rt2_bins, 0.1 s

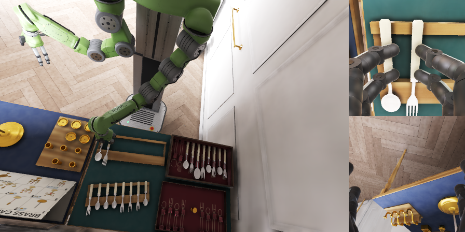R 188 -620 260, 8 -30 -95, 49 84 -23, 126, tips 18 -74 147, 18 74 147, -18 74 147, -18 -74 147. L 507 -121 46, 0 1 -100, -12 99 2, 19, tips 19 17 146, 18 -17 147, -18 -17 147, -18 18 146. Base. Camera 767 127 1100, -46 11 -88, -20 95 22

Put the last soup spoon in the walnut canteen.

0 128 128 128 128 128 128 0 128 128 128 128 128 128 128 128 128 128 128 128 129 122 127 128 128 128 217 128 128 128 128 128 128 128 128 128 128 128 128 128 128 128
